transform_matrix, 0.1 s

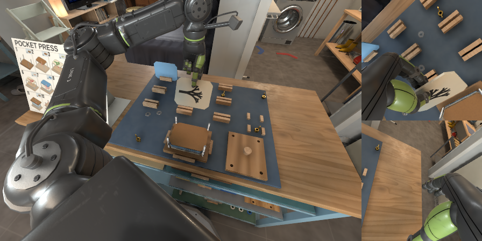R 457 -158 296, 0 0 -100, 100 0 0, 96, tips 15 -12 123, 21 106 124, 4 106 125, -13 107 122, -28 104 102. L 446 266 181, -46 -19 -87, -80 -33 50, 0, tips 15 -38 124, 24 -52 125, 6 -53 125, -10 -42 56, -22 -42 51. Base. Head 38 50. Camera 83 47 484, 50 39 -77, 61 -79 0
right matrix: 0.000 1.000 -0.002 0.457 1.000 0.000 -0.001 -0.158 -0.001 -0.002 -1.000 0.296; gripper: 0.096; thumb: 0.015 -0.012 0.123; index: 0.021 0.106 0.124; middle: 0.004 0.106 0.125; ring: -0.013 0.107 0.122; little: -0.028 0.104 0.102
left matrix: 0.378 -0.801 -0.464 0.446 -0.926 -0.329 -0.188 0.266 -0.002 0.501 -0.866 0.181; gripper: 0.000; thumb: 0.015 -0.038 0.124; index: 0.024 -0.052 0.125; middle: 0.006 -0.053 0.125; ring: -0.010 -0.042 0.056; little: -0.022 -0.042 0.051
base: 0.000 0.000 0.000
head: 0.657 0.877

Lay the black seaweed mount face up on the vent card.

right matrix: 0.000 1.000 -0.003 0.457 1.000 0.000 0.000 -0.158 0.000 -0.003 -1.000 0.296
left matrix: 0.378 -0.722 -0.579 0.408 -0.926 -0.292 -0.240 0.241 0.004 0.627 -0.779 0.174; thumb: 0.017 -0.051 0.120; index: 0.022 -0.046 0.123; middle: 0.006 -0.047 0.123; ring: -0.010 -0.043 0.056; little: -0.022 -0.041 0.051
